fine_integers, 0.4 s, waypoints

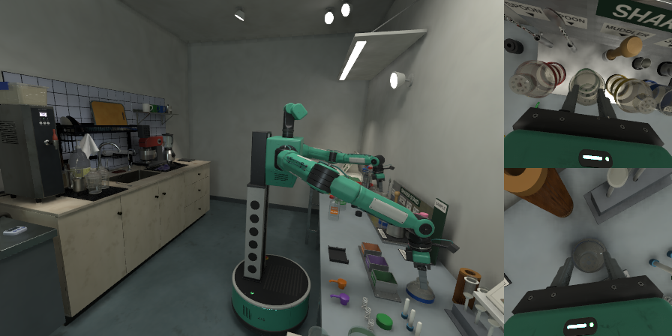R 651 -596 62, 20 -7 -98, -32 -95 0, 59. L 700 255 172, 21 1 -98, 0 -100 -1, 36. Base. Camera 225 -1463 605, -26 94 -20, 96 27 4
65076,-59611,6230,30433,-5006,3304,5917,70048,25481,17237,-31163,-28,-3347,3555,0,0,0

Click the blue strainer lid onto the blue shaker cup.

65073,-59617,6164,30537,-4906,3238,2106,70017,25492,15591,-31142,-69,-3250,2221,-2,18,-1
